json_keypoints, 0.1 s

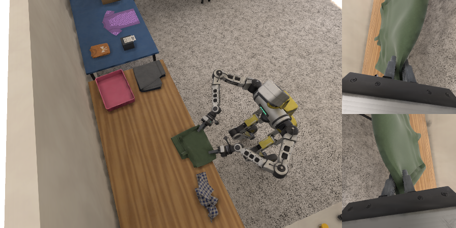R 578 -95 793, 81 34 -48, 51 -1 86, 19. L 581 102 794, 81 -35 -47, -50 1 -86, 17. Base. Camera 1008 618 2393, -15 -50 -85, -93 37 -5
{"right": {"points": [480.8, -135.8, 849.9, 568.4, -95.4, 775.8, 588.4, -95.6, 809.8]}, "left": {"points": [484.2, 143.7, 850.7, 571.8, 101.7, 777.9, 590.4, 101.4, 809.9]}, "base": [0.0, 0.0, 0.000]}

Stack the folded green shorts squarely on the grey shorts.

{"right": {"points": [478.5, -134.7, 853.3, 569.6, -95.5, 784.0, 584.3, -95.7, 809.5]}, "left": {"points": [484.0, 145.1, 854.7, 573.9, 103.1, 785.8, 588.0, 102.8, 810.0]}}
